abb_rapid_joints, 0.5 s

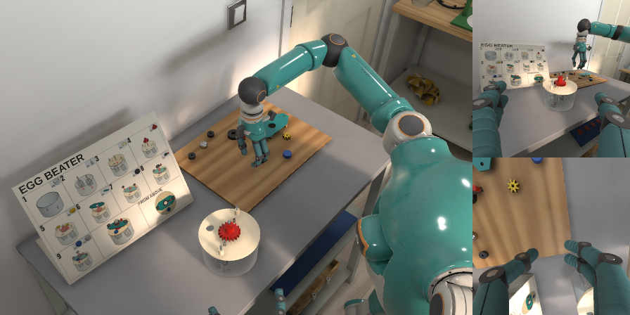R joints 103 85 -75 109 -75 90 96, 454 -294 148, 0 1 -100, -67 74 1, 38, tips 0 -28 146, 12 27 147, -12 27 146. L joints 25 41 18 117 -69 66 -135, 453 196 197, 36 -93 -7, -93 -37 0, 126, tips 0 75 145, 12 -74 147, -12 -74 147. Torso joints 447. Base. Camera 457 701 1170, 3 -69 -72, -100 -4 0
T_ROB_R: MoveAbsJ [103.0,84.6,-74.8,108.6,-75.1,89.7,95.6], vmax, fine, tool0;
T_ROB_R: g_MoveTo 38.2;
T_ROB_R: Set_thumb [0.0,-28.1,145.9];
T_ROB_R: Set_index [11.5,27.3,146.5];
T_ROB_R: Set_middle [-11.5,27.1,146.4];
T_ROB_L: MoveAbsJ [24.5,41.1,17.8,117.0,-69.2,66.1,-135.0], vmax, fine, tool0;
T_ROB_L: g_MoveTo 126.1;
T_ROB_L: Set_thumb [0.0,75.1,145.4];
T_ROB_L: Set_index [11.5,-74.1,146.5];
T_ROB_L: Set_middle [-11.5,-74.1,146.5];
Set_torso [447.1];
Set_base [0.0,0.0,0.0];

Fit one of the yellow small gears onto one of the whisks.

T_ROB_R: MoveAbsJ [93.5,98.8,-75.8,108.1,-77.1,83.9,81.2], vmax, fine, tool0;
T_ROB_R: g_MoveTo 37.8;
T_ROB_R: Set_thumb [0.0,-27.5,145.2];
T_ROB_R: Set_index [11.5,27.0,145.8];
T_ROB_R: Set_middle [-11.5,27.4,147.2];
Set_base [0.0,-0.1,0.0];
